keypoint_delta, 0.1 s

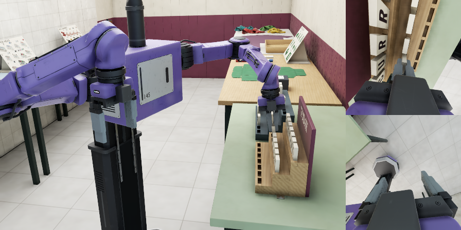R -149 318 786, 0 100 0, -58 0 -81, 94. L 363 519 1245, 11 99 -9, -97 13 21, 11. Base. Camera 648, -1 34 94, 100 4 0

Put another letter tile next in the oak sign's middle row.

R500500500 L500506502510499497489502502 B500500500
